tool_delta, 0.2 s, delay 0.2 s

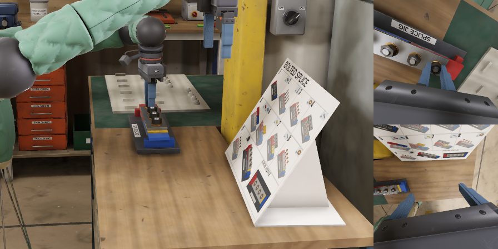R 73 249 1338, 0 100 0, 28 0 -96, 110. L -95 502 1784, 0 100 0, -34 0 94, 23. Camera 581, 1 30 95, 100 -3 0

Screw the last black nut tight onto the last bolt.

R500500500500500500500 L499500501500500601477
